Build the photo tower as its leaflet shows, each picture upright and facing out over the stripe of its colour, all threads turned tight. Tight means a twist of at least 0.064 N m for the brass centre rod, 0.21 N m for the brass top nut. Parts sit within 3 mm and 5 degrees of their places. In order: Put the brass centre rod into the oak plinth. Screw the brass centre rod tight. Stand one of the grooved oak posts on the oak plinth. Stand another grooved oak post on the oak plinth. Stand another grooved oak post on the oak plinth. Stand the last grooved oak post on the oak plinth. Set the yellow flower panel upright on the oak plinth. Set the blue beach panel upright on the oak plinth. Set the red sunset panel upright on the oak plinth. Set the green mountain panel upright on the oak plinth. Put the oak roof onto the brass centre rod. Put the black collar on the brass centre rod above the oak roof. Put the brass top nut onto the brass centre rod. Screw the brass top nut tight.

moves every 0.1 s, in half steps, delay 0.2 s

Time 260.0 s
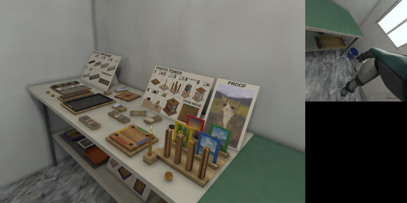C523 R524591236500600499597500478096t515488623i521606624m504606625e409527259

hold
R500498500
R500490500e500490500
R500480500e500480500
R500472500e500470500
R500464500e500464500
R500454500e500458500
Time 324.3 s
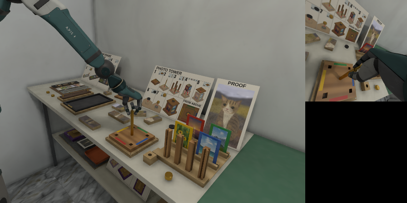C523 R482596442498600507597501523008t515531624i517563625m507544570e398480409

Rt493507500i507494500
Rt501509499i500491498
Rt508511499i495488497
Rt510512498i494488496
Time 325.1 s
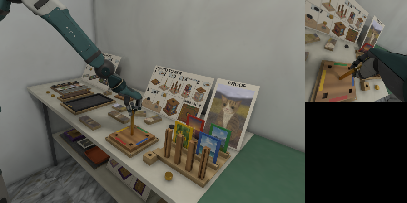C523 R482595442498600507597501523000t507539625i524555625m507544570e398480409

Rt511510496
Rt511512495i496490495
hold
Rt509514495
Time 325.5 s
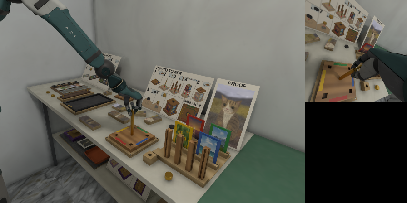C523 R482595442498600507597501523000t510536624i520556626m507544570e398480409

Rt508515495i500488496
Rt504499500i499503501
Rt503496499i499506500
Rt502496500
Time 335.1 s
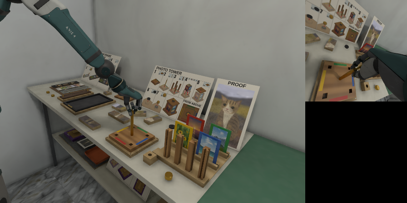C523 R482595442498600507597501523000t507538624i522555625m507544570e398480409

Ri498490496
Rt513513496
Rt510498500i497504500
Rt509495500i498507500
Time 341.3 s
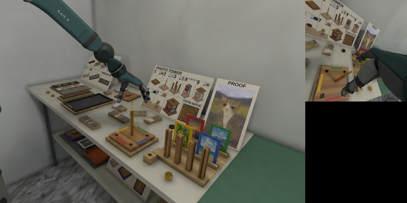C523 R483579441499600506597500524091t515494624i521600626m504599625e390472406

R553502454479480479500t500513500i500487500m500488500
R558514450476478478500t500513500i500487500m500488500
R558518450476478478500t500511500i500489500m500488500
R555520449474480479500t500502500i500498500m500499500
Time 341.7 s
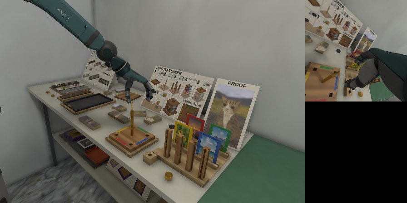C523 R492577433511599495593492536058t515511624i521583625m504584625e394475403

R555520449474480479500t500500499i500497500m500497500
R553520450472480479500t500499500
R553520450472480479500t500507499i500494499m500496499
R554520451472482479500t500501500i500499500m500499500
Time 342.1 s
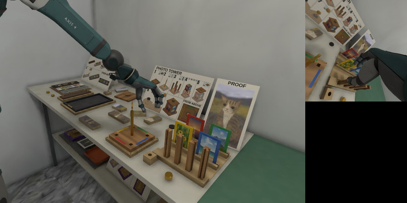C523 R505581423527594480585487552046t515516624i521576625m504578625e401481401

R554522451471482480500t500507500i500496500m500498500
R552520452471484480500t500501500i500499500m500500501
R552520452469484481500t501507499i500495499m500497499
R552520452469486481500t500498500i500502500m500499500
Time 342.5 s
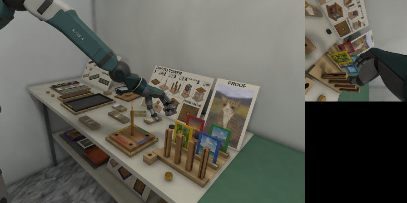C523 R518585411546581464574488567037t515522624i521572625m504575625e408488399

R547520458472488484500
R537516465477490486500
R524510476482494491500
R511504488
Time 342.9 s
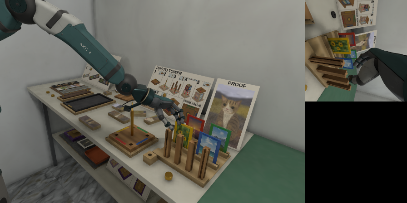C523 R529589402558567454566494575038t515521624i521573625m504574625e413496396

hold
R498500501500500500500
R498500501
R500506500
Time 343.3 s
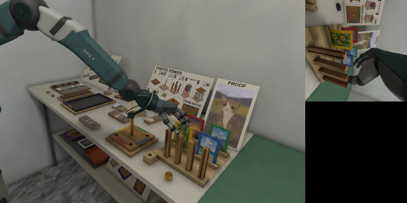C523 R531589400560564452565496576039t515520624i521573625m504574625e414498396

R500520500
R498532501499500498500
R498538501
R498538501
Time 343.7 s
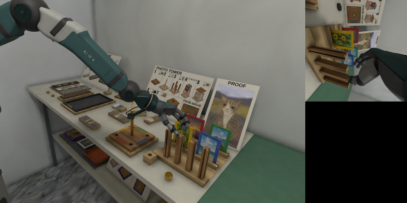C523 R530592400560564452565496576039t515520624i521573625m504574625e416500396

R500534500497500499500
R500526500
R498514501
R498502501500500500500
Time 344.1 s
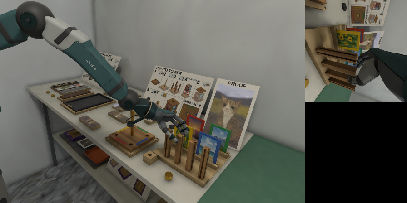C523 R530600400561563452564496576039t515520624i521573625m504574625e418504396

hold
Rt500504500i500496500m500495500
hold
R500500500t500504500i500496500m500495500
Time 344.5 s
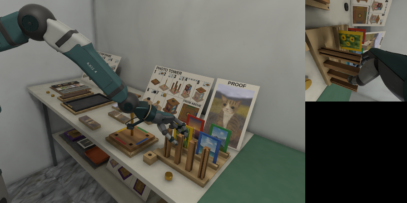C523 R530601400561563452564496576039t515520624i521573625m504574625e418505396

Rt500503500i500496500m500495500
Rt500503500i500496500m500495500
Rt500503500i500496500m500495500
Rt500503500i500496500m500495500
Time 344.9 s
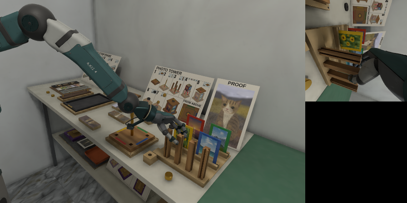C523 R530601400561563452564496576027t515525624i521567625m504566625e418505396

Rt500503500i500496500m500495500
Rt500503500i500496500m500495500
Rt500499500i500496500m500495500
Ri500496500m500500499
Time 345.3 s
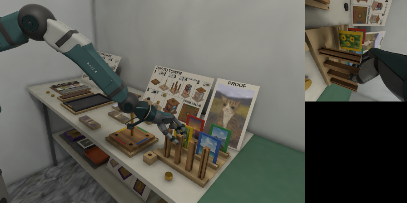C523 R530601400561563452564496576020t515528624i521563625m504561625e418505396

Ri500496500m500501499
Ri500495500
Rt500505499i500499499m500498500
Rt501513497i500495498m500495499
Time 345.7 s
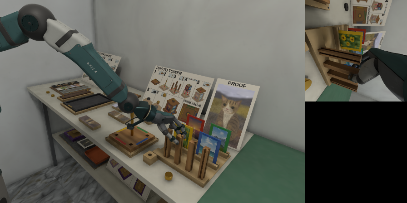C523 R530601400561563452564496576019t515526624i521559626m504561625e418505396

Rt502520495i499491496m500493498
Rt502519494i499488495
Rt502519494i499487495m500493497
hold
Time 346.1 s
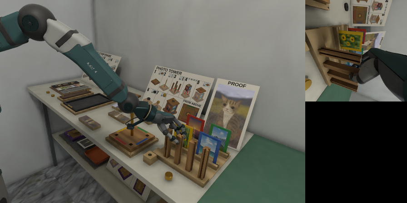C523 R530601400561563452564496576015t515529624i521559625m504559625e418505396

hold
Rm501493497
R500490500
R500472500
R500450500
R500430500
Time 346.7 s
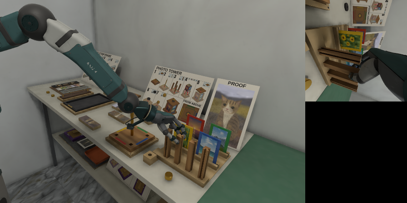C523 R530598400561563452564496576015t516529624i521559625m504559625e417503396

R485422500499500498500
R454426500500500494500
R422446500501500491500
R401470500501498489500
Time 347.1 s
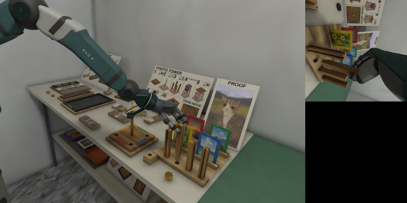C523 R526583400563561452564494577015t516529624i521559625m504559625e410491396

R392492499500498487500
R388502498500498487500
R387504496500498487500
R387502496500498487500
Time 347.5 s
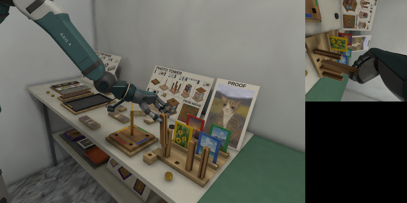C523 R505579400569556453562488577015t516529624i521559625m504559625e400479396

R387504496500498487500
R387504496500498487500
R392508497500498487500
R401516498501498489500
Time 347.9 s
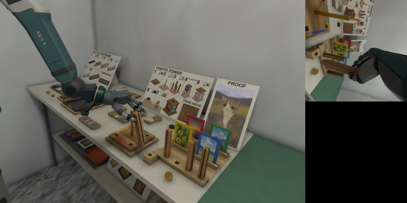C523 R484579400574550455560483578015t516529624i521559625m504559625e393473396

R424526497499498492500
R455534497
R480530498499500496500
R493518498
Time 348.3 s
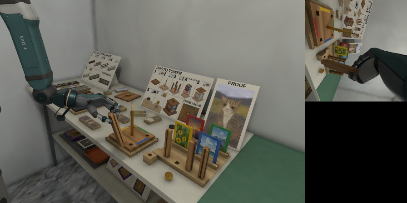C523 R465583400578545456557478579015t516529624i521559625m504559625e396475397

hold
Rt501518495m500492497
hold
R500500500 B503500499
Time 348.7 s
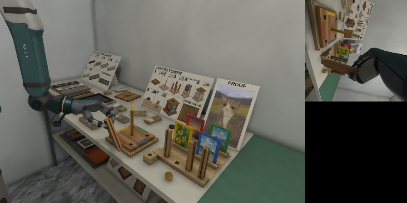C523 R464586400578544456557478579015t516529624i521559625m504559625e398477397

B512500498
B526500495
B540500492
B552500490
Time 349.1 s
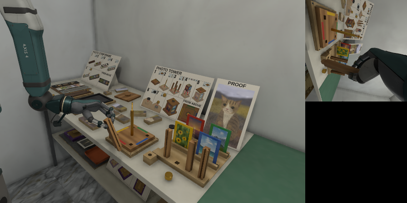C523 R463586401578544456557477579015t515528624i521558625m504558625e397477401

B559499489
B562499487
B561499488
B556500490
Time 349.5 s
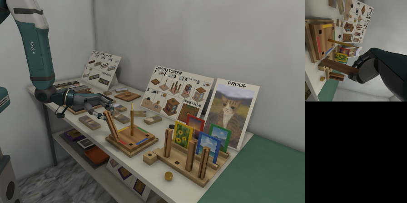C523 R459586420577544453560478577015t515528624i521558625m504558625e392477423

Rt501520494i499489496 B547500492
B536500493
B522500495
hold
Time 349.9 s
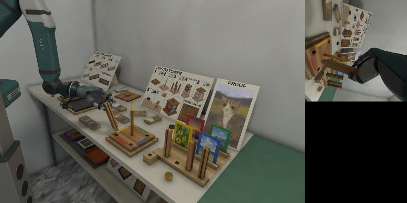C523 R455586438575544451562478575015t515529624i521558625m504558625e389477441

hold
hold
hold
hold
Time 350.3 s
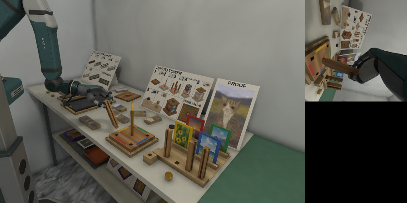C523 R454586441575544451562478575015t515529624i520558625m504558625e388477443

hold
hold
R499516503499498498500
R498532507497498499500
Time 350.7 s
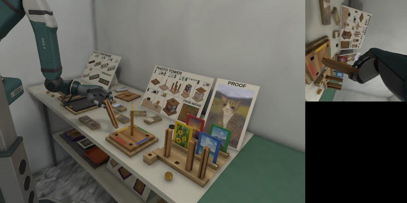C523 R454586441575544451562478575015t515529624i520558625m504558625e388477443

R497538505497498499500
R499530503
R499518503
hold
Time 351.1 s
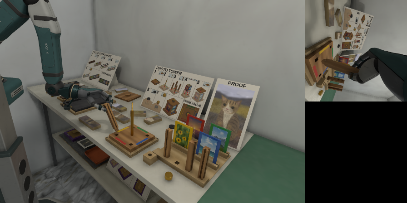C523 R454592442576542451561478576015t515529624i520558625m504558625e395484444

hold
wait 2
R500502500499500503500
R500506500497500505500t500519494i500489496
R501508502497498503500
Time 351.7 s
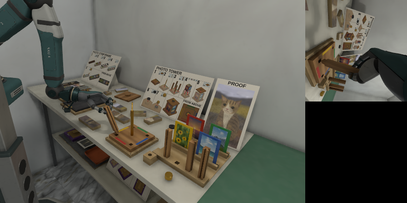C523 R454593442576543451561478576015t515529624i520558625m504558625e395485444

R499506503
R498504501
hold
R497502499
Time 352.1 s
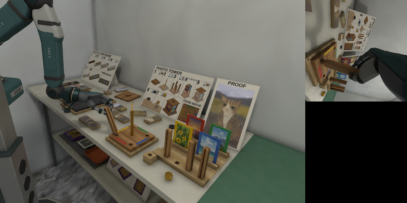C523 R454595442576543451561480577015t515529624i521558625m504558625e396485444

R496502499
R496500499501500502500
R498500501499500504500
R504498501500500506500
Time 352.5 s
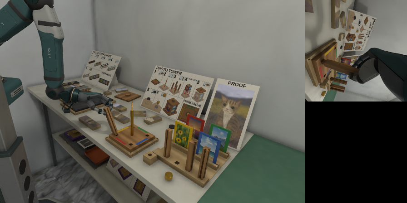C523 R453595442576543451561481577015t515529624i521558625m504558625e396485444

R509498501499500509500
R513498500499500511500
R513498500500500513500
R513498500500500513500
